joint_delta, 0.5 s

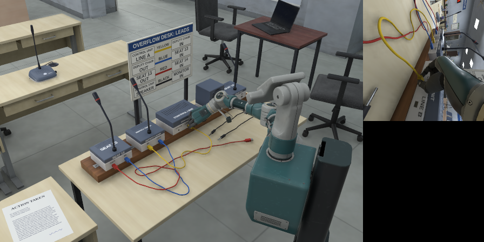R joints 38 69 -40 49 -49 57 51, 564 -575 67, 58 -19 -79, 37 93 4, 1, tips 17 36 123, 16 60 124, 7 45 63, -10 43 56, -22 42 51. Torso joints 649. Base. Camera -29 891 1128, 34 -77 -55, -91 -41 0

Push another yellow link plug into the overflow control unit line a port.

R532475497450486525483499t503534482i507466482m500500501r500500500l500500501 B500500500
